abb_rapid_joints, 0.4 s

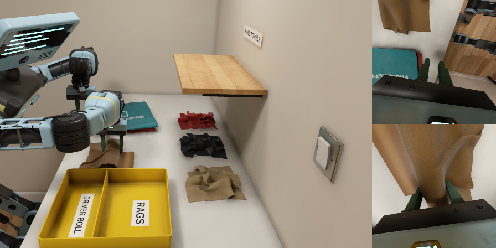R joints 131 13 -93 94 96 -88 -10, 495 0 25, -1 1 -100, -100 0 1, 56. L joints 139 44 -82 133 110 -96 1, 361 159 107, 0 1 -100, -100 0 0, 22. Torso joints 273. Base. Camera 627 -1196 661, 12 91 -40, 99 -10 5
T_ROB_R: MoveAbsJ [130.9,13.2,-92.8,93.5,96.1,-87.8,-9.7], vmax, fine, tool0;
T_ROB_R: g_MoveTo 55.7;
T_ROB_L: MoveAbsJ [139.2,44.2,-82.2,133.2,109.6,-96.1,0.5], vmax, fine, tool0;
T_ROB_L: g_MoveTo 21.8;
Set_torso [272.9];
Set_base [0.0,0.0,0.0];

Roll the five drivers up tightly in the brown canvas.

T_ROB_R: MoveAbsJ [130.9,12.9,-93.0,93.1,95.9,-88.0,-9.8], vmax, fine, tool0;
T_ROB_R: g_MoveTo 51.3;
T_ROB_L: MoveAbsJ [139.2,44.2,-82.2,133.1,109.6,-96.1,0.5], vmax, fine, tool0;
Set_base [-0.1,0.1,0.0];
